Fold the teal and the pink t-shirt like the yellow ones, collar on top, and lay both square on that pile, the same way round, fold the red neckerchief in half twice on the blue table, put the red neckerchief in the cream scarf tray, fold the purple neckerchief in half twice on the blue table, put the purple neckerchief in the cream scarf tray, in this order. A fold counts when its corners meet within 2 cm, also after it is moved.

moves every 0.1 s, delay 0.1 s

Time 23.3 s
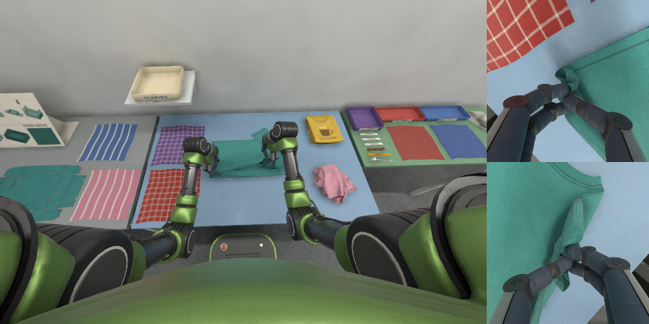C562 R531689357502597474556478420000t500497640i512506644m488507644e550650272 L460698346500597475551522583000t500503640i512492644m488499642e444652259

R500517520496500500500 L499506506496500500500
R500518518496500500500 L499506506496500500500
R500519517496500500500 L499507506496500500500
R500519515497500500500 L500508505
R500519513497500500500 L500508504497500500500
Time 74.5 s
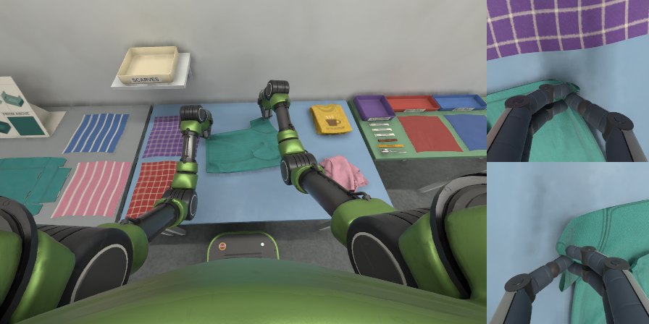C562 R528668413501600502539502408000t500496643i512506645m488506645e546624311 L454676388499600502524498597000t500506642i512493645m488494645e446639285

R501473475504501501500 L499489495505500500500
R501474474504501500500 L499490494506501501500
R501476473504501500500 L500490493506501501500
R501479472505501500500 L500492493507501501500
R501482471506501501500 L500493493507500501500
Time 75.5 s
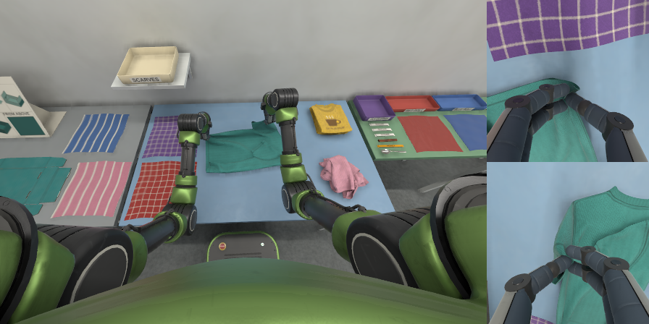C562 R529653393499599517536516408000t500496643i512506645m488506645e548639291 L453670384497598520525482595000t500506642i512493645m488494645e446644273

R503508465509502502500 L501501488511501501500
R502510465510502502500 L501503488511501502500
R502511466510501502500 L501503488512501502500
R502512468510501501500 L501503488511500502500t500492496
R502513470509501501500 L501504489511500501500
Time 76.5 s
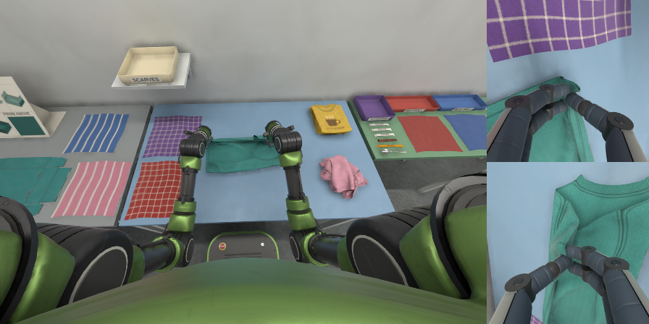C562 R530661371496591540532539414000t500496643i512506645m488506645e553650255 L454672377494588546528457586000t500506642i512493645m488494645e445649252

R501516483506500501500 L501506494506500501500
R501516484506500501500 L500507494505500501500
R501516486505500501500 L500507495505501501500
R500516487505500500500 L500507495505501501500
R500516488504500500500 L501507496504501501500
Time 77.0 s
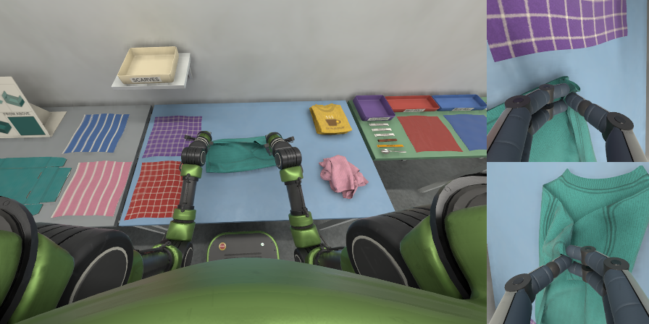C562 R531668365495588548532547417000t500496643i512506645m488506645e556650242 L454675376493584553529451582000t500506642i512493645m488494645e445650246

R500515490504500500500 L501506496504500501500
R501515491504500501500 L501505497504500501500
R501514493504500501500 L500505497504500500500
R501512493 L500505497
R500508495503500500500 L500504497502500500500
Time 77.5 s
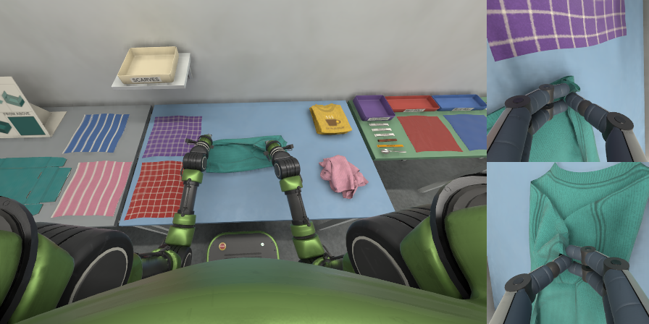C562 R531674362494585552531551420000t500496643i512506645m488506645e557649235 L454677375492581558530446579000t500506642i512493645m488494645e444650243

hold
L500500499
hold
hold
hold
R501500498 L500500498
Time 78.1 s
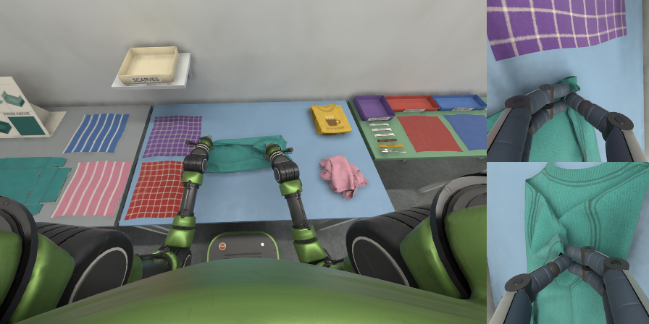C562 R531676361494584554531553421000t500496643i512506645m488506645e558649233 L454679374492580559531445578000t500506642i512493645m488494645e444650242

R501500496 L500500496
R501501494 L500500494
R501501492 L500500492
R502502490 L500501491
R502502490 L500501490
R502502490 L500501491
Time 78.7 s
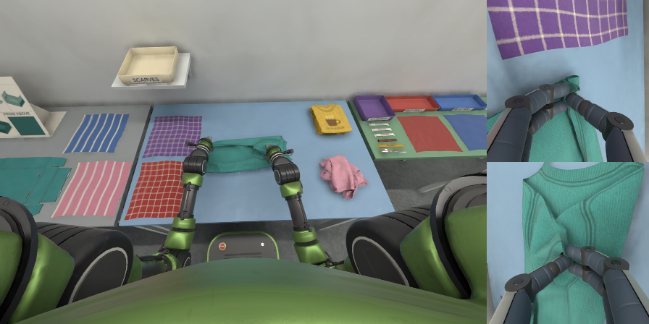C562 R531677359494584554531553421000t500496643i512506645m488506645e558648231 L454679372492580559530445578000t500506642i512493645m488494645e444650240

R501501492 L500500493
hold
hold
hold
hold
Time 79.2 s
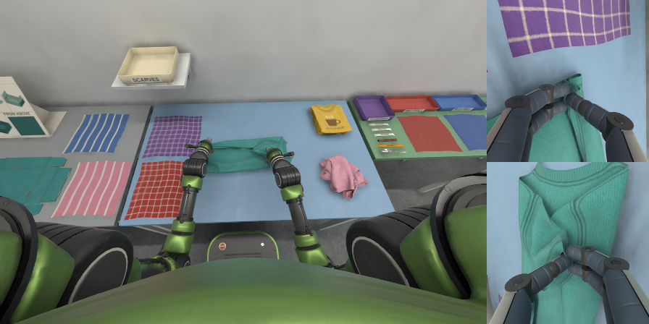C562 R532677356494584554531553421000t500496643i512506645m488506645e559648228 L454679370492580559531445578000t500506642i512493645m488494645e444650238

hold
R501499498498500500500t500507497i500492497m500493497 L500499497498500500500t500493497i500506498m500506498
R501498496496499499500t500500499i500498499m500499499 L500498496496501500500t500499500i500501500m500501500
R501497495495499499500t500492502i500505501m500505501 L500498495494501500500t500506502i500495501m500495501
R500497494494499499500t500490503i500507501m500507501 L500498494493501499500t500510503i500492502m500492502
R500497494494499499500t500487503i500510501m500510501 L500498494493500499500t500511503i500491502m500490502
R500497494493499499500t500493502i500506501m500506501 L500497493493500499500i500494501m500493501
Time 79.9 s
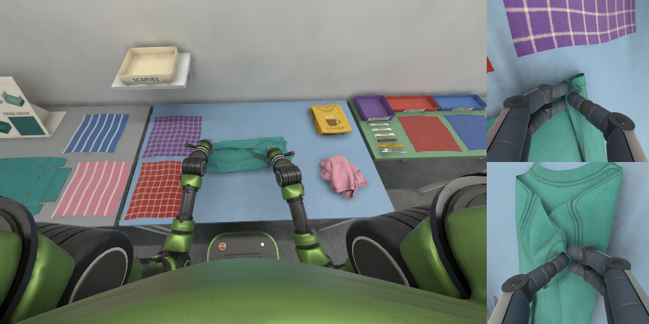C562 R532677355495586550533549419002t500491644i512509646m488509646e559648229 L454679369493583555531449580003t500510644i512490646m488490646e444650238

R501497493493499499500t500495500i500505500m500505500 L500497494492500500500i500496500
R501497493493499499500t500497500i500504500m500504500 L500497493492501500500t500503500i500496500m500497500
R501497493493499499500t500497500 L500497494492501499500t500503500m500497500
R501497494493499499500t500496500i500504500m500504500 L500497493492500499500t500503500i500497500m500497500
R501497494493500499500i500503500 L500497494492500499500t500503500i500497500m500497500
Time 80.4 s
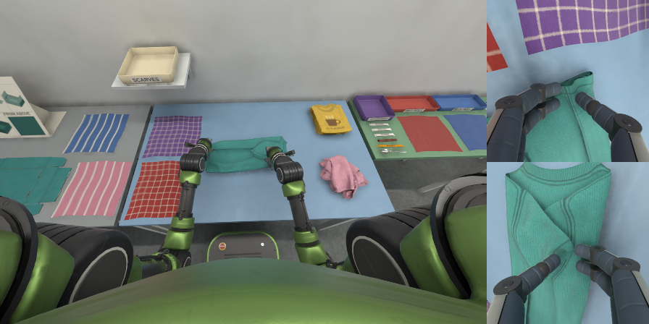C562 R532676352495591542534541416019t500482646i512517647m488517646e558648231 L454678366494588547531457585019t500519646i512482647m488483647e444650240

R501498494493500498500t500496500i500504500m500504500 L500498494492500500500t500503500i500497500m500497500
R500498494494499498500 L500498494493500500500t500503500i500497500m500497500
R500497494494499499500 L500497495493501500500
R500495495495498499500 L500495495494501500500
R501492495495498499500 L500492496494502500500
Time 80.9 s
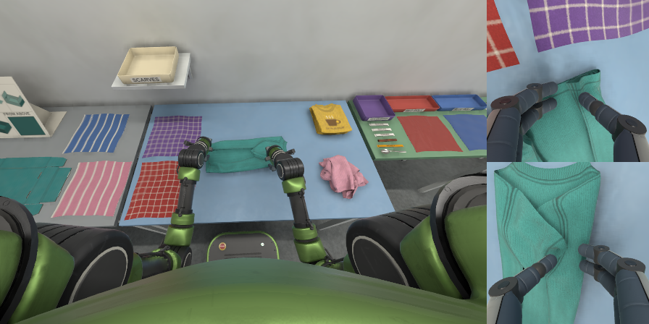C562 R532676350497594534536533413028t500477646i512522647m488522646e558649233 L454678364495593537531466589027t500523646i512479647m488479647e444650243

R501489495495497498500 L500489495494502500500
R502486495494497498500 L500486495493502500500
R502482495494496498500 L500483493492503500500
R504479494493495498500 L500480492491504500500
R506476493492493498500 L499477489490505500500
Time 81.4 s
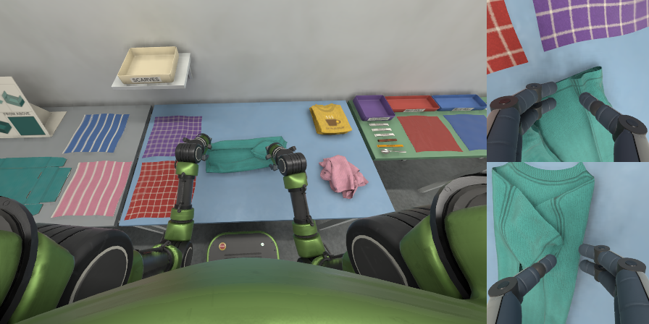C562 R533672348498596527539526412028t500477646i512522647m488522646e557649237 L454674362496596529533474591028t500523646i512478647m488478647e445650247

R508474493490491497500 L498475488489506500500
R511472494489490497500 L497474486488508500500
R514471494489490497500 L495474485488508500500
R515471495490490497500 L494475485489508500500
R514474495492492498500 L494477485490507500500
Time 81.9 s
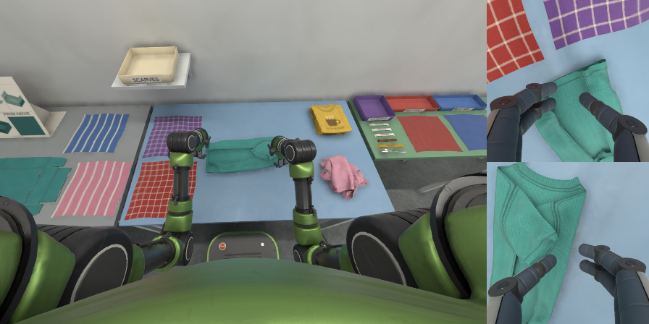C562 R536662346499599515550513414028t500477646i512522647m488522646e555650247 L454665358497599516541487590028t500523646i512478647m488478647e445649255

R510481496494494498500 L495483489
hold
hold
hold
hold
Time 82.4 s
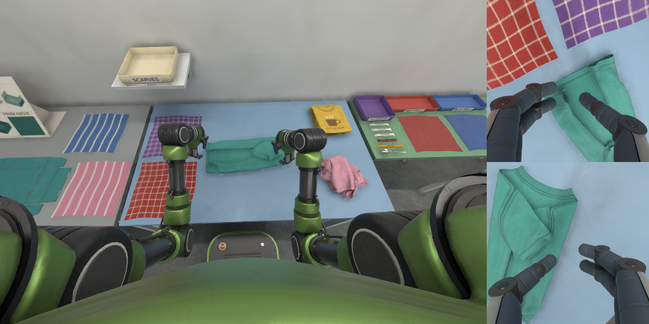C562 R540655344500600507557506418028t500477646i512522647m488522646e554650255 L452659353498600507547495588028t500523646i512478647m488478647e444648259

hold
R505503506499498499500t500499500i500501500m500501500 L507501502502500500500t500499500i500501500m500501500
R510506513497495498500 L514503506504500500500
R515509520495492496500 L521506509506501501500t500495498i500503499m500504499
R518511524494490495500 L524508511508501501500t500499500i500501500m500501500
R520513527492488493500 L527509512510501501500t500495499i500503499m500504499
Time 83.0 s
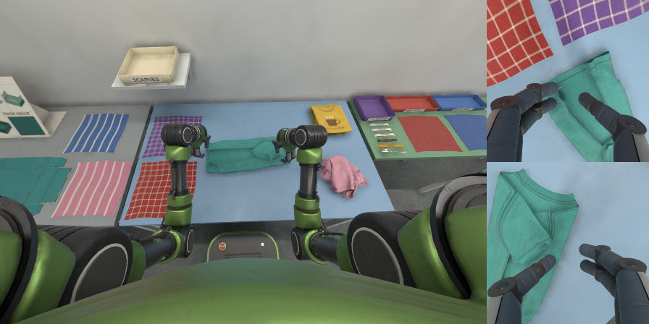C562 R542657348502600504560502420030t500476646i512523647m488523646e554649259 L455660355498599510547492588026t500522646i512479647m488479647e445648259

R521514529491487492500 L528510513512501500500t500498500i500502500m500502500
R521516529490485492500 L529512513513501500500
R521517529490485491500 L528513513514501500500t500494498i500505499m500505499
R519518526490485491500 L526515511514501501500t500499500i500500501m500501500
R516519523491485492500 L522516509514501501500t500496499i500503499m500503499
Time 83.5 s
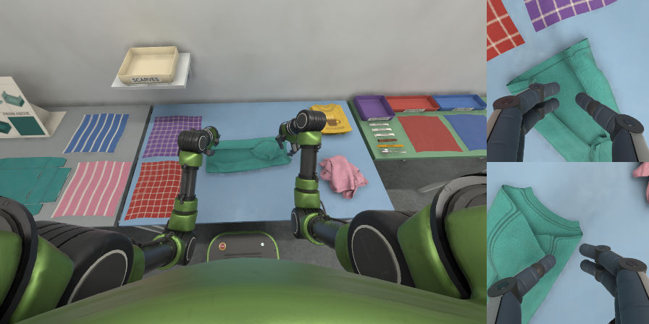C562 R550663358512599493572487432030t500476646i512523647m488523646e555646274 L466664361497597524548480585018t500518645i512482646m488483646e446649254

R512520518492486493500 L518517507512501500500t500500502i500501501m500502501
R509521513493488494500 L513518505511501500500t500499500i500502500m500502500
R505521508495491495500 L508518503508501500500t500493497i500506498m500506498
R503520504496494496500 L504519500t500498500i500501500m500501500
R501520501498497498500 L501518499503500500500t500495499i500504499m500504499
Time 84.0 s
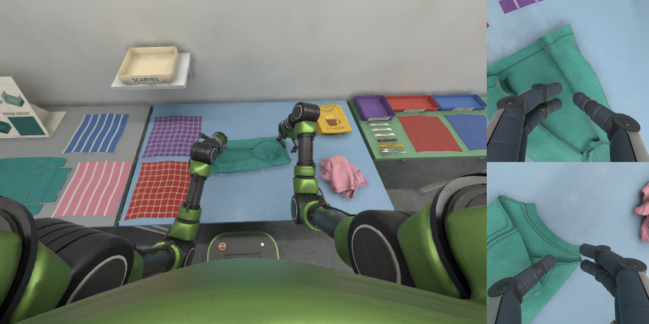C562 R556671365523596485581472448030t500476646i512523647m488523646e555643283 L473671364497592539549467581011t500514644i512485646m488486646e446650248

R500519500 L500518499t500502502i500500501m500499501
R500518499501500500500 L500518499t500504501i500499501m500498501
R500516499501501500500 L500517499500500500500
R500514499 L500515499t500503501
R500512499 L500513499
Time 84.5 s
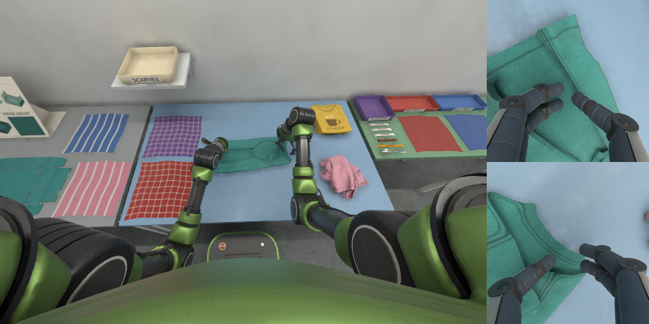C562 R556678366526595485582470451030t500476646i512523647m488523646e555643283 L473678364497591541549465580011t500514645i512486646m488487646e445650245

R500508499
hold
hold
L500501500
hold
